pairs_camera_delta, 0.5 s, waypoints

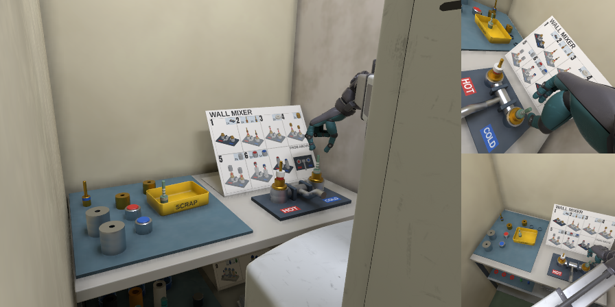R 287 -20 1032, -2 96 28, -82 -18 54, 31, tips 15 24 122, 24 70 123, 6 71 122, -9 32 78, -18 32 70. Base. Camera 433, 2 -96 -28

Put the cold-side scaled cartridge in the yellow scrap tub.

position x=-1 y=+47 z=+14 rotation rx=+0.0 ry=+0.1 rz=-0.1 thumb thumb_x=+0 thumb_y=+0 thumb_z=+0 index index_x=+0 index_y=+0 index_z=+0 middle middle_x=+0 middle_y=+0 middle_z=+0 ring ring_x=+0 ring_y=+0 ring_z=-1 little little_x=+0 little_y=+0 little_z=+0
